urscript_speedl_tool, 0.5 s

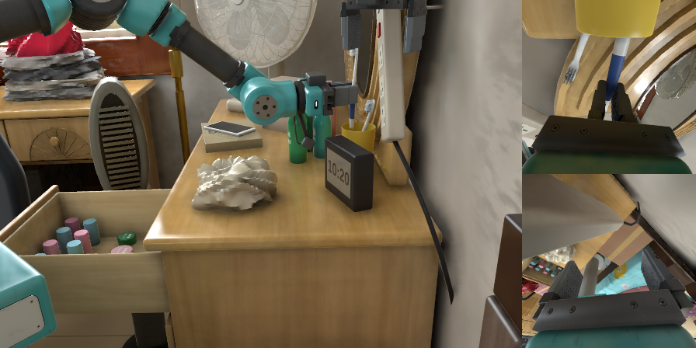R 181 91 757, 0 100 0, 73 0 -68, 94. L 176 218 991, 99 -1 16, -16 -13 98, 13. Camera 1115, -2 37 93, 100 5 0

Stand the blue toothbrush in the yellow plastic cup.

speedl(in_tool([0.000, 0.000, 0.000, 0.00, 0.00, 0.00]), a=5) # right
rq_move(0) # right
speedl(in_tool([0.082, -0.005, -0.001, -0.01, 0.01, 0.01]), a=5) # left
rq_move(255) # left
